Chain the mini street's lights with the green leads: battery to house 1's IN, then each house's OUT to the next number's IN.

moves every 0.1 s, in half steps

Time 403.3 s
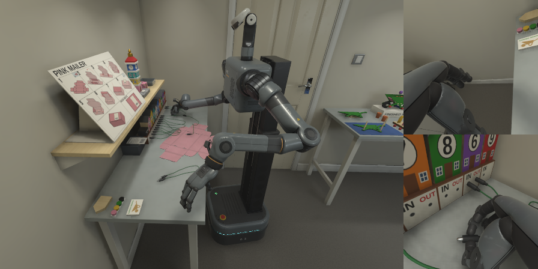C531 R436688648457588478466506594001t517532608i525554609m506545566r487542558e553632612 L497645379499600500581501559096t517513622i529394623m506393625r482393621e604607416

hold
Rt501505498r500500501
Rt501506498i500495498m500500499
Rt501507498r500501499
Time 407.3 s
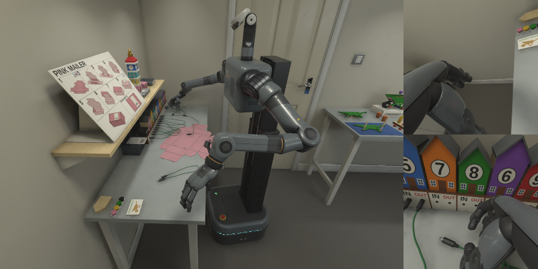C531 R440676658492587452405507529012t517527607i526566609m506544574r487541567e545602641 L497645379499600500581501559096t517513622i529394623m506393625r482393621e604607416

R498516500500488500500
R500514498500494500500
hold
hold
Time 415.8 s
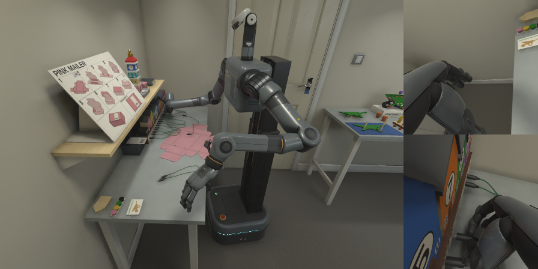C531 R422682638458591496524516596000t517533607i525554609m506545563r486544556e526632606 L497645379499600500581501559096t517513622i529394623m506393625r482393621e604607416

Rt503508497
Rt503509496i499491495
Rt503510495i499490494
Rt504513494i499488492m500500501r500500501
R494498497500500502500t505518490i499483488
R489498493501500504500t505519490
R485498492501500506500i499482487
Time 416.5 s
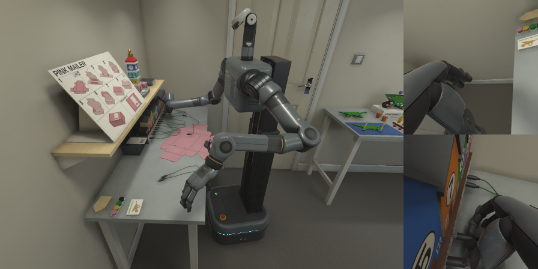C531 R422682638457590496524516596000t517534607i525555610m506545564r486543557e526632606 L497645379499600499581501559096t517513622i529394623m506393625r482393621e604607416

R483498490503500508500
R480498488503500508500
R478498487501500508500 L500502498
R476498487
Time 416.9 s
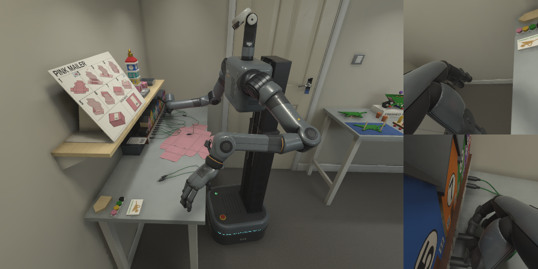C531 R421682637453588498525516596000t515535607i525555610m506545564r486543557e526632605 L497645379499600499581501559096t517513622i529394623m506393625r482393621e604607416

R474500487t505517491i499480486r500500499
L496502497
hold
hold
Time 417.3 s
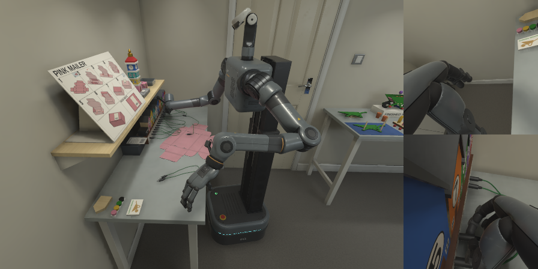C531 R419682637452588498525516595000t514536607i525556611m506545564r486543556e525632605 L498645379499600499581501559096t517513622i529394623m506393625r482393621e604607416

hold
R482502488502498504500
R482502488503498506500
R482504488503498506500
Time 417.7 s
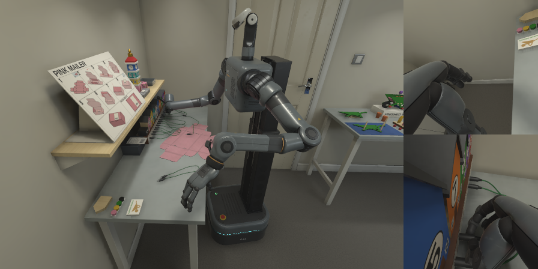C531 R419682637451587498525516595000t514536607i525556611m506545564r486543556e525632604 L498645379499600499581501559096t517513622i529394623m506393625r482393621e604607416

R480504488503498506500 L494502499
hold
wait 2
R485502492t508524485i498473477r500500501
R491502493t509527482i498471474
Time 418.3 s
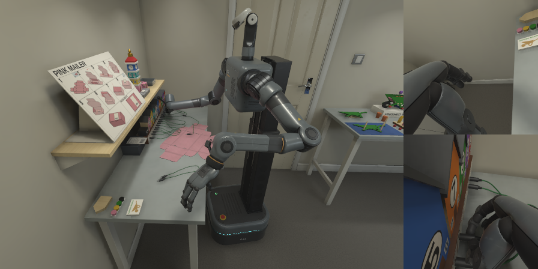C531 R419682637449586499525516595000t514536607i525556611m506545564r486543556e526633604 L498645379499600499581501559096t517513622i529394623m506393625r482393621e604607416

R496502497i498471473e507500507
R502500498t509527481i498470473e509500509
R502500500t509527481 L496502501
Ri498471474
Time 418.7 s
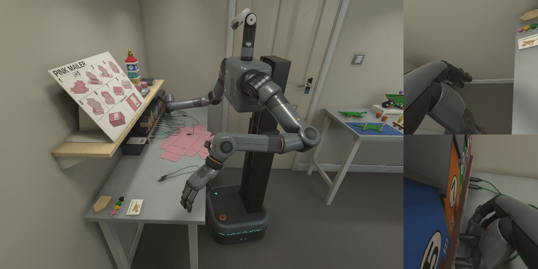C531 R419682637449586499525516596000t513537607i525556611m506545564r486543557e527633606 L497645379499600499581501559096t517513622i529394623m506393625r482393621e605607416

Rt507520487i498477481m500499502r500499502
R500500498t505506496i499492492m500498507r500498506 L498500500
Rt504495500i500504497m500500508r500498507
Rt504494501i501506498m500500506r500499506
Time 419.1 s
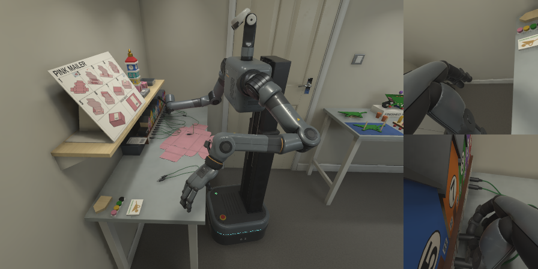C531 R419682638449586498524516596000t515536607i525557610m506544570r487541562e527633606 L497645379499600499581501559096t517513622i529394623m506393625r482393621e604607416

Rt504494501i501506499m500500505r500500505
Rt501496501r500500503
Rt500499500i500501500
hold
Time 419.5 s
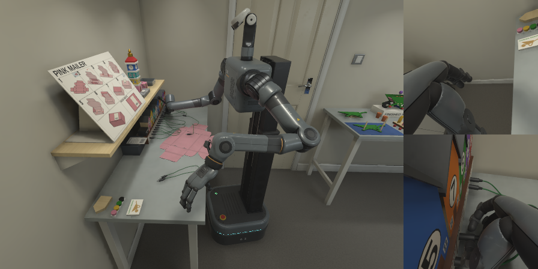C531 R419682637449586499524516596006t518530608i525563609m506544575r487540567e527633606 L497645379499600499581501559096t517513622i529394623m506393625r482393621e604607416

R502496500i500499501
R504490499t499500500i500500501 L502500500
R510482499
R518474500t500497500i500503500 L502500500
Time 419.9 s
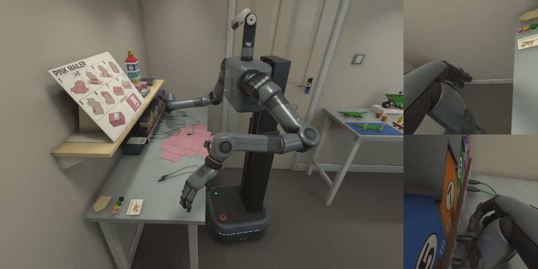C531 R421679637449586499524516596006t517530608i525562610m506544575r487540567e529633606 L497645379499600500581501559096t517513622i529394623m506393625r482393621e604607416

R524468499
R528468498
R524476499t500498500
R516484500t500499500
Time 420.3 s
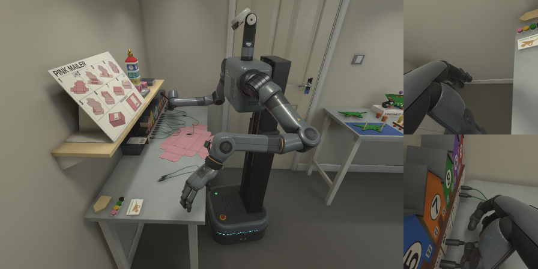C531 R426673637449586499524515596011t517527608i526565609m506544575r487540567e534634607 L497645379499600500581501559096t517513622i529394623m506393625r482393621e604607416

R506492499
R502498500
hold
hold
R511500489500498500500
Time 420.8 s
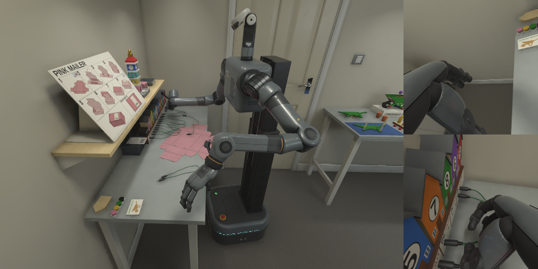C531 R427672637449586499524515596011t517527608i526565609m506544575r487540567e535634607 L497645379499600500581501559096t517513622i529394623m506393625r482393621e604607416

R521500475500496500500
R539502455500492500500e544506498
R552502437502490500500i500501500e558508497
R563502425502488500500e567508491
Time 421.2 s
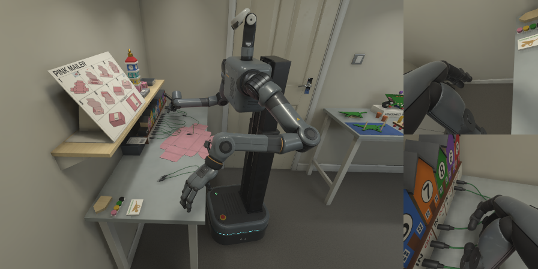C531 R434673628449586497519515597011t517527608i526565609m506544575r487540567e544635607 L497645379499600499581501559096t517513622i529394623m506393625r482393621e604607416

R565502421502486500500
R565502421502486500500
R565504421502486498500
R567504421502486498500e563494490
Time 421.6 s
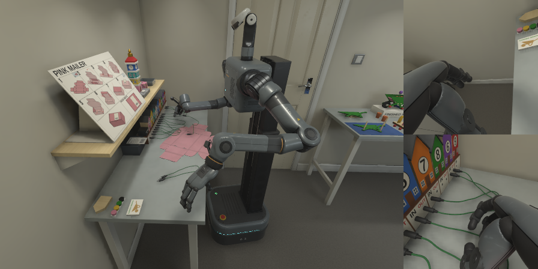C531 R448673610450586493509513599011t517527608i526566610m506544575r487540567e559636603 L497645379499600499581501559096t517513622i529394623m506393625r482393621e604607416

R567504421504486499500e560490494
R567504421502486500500e558490493
R565504421502486500500e555488491
R566504419502484500500e551486491
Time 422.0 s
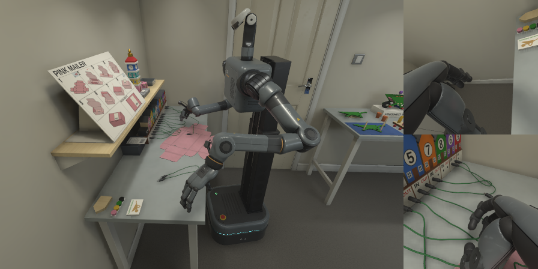C531 R463674593451587490499511599011t517527608i526566610m506544575r487540567e571634601 L497645379499600500581501559096t517513622i529394623m506393625r482393621e604607416

R566504419502484500500e547484492
R567502421502486498500e543484492
R565502421502486500500e539484493
R565504421502486500500e535486493
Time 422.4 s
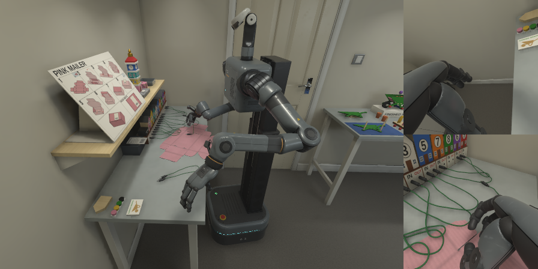C531 R477674576453587487489509599011t517527608i526566610m506544575r487540567e581631599 L497645379499600499581501559096t517513622i529394623m506393625r482393621e604607416

R561506426502486500500e530486494
R549512441502488500500e522490495
R537518457500492500500e514494496
R521518475
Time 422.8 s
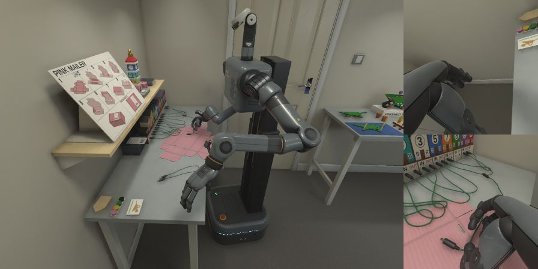C531 R487676563454587485481507598011t517527608i526566610m506544575r487540567e586629598 L497645379499600500581501559096t517513622i529394623m506393625r482393621e604607416

R507516491
hold
hold
hold
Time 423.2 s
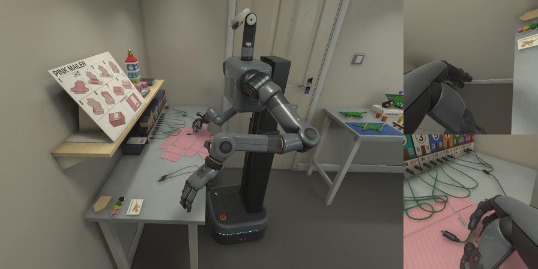C531 R489678561454587484480508598011t517527608i526566610m506544575r487540567e586629598 L497645379499600500581501559096t517513622i529394623m506393625r482393621e604607416

R492506501
R484512500502498500500
R472520500
R466526498500498498500
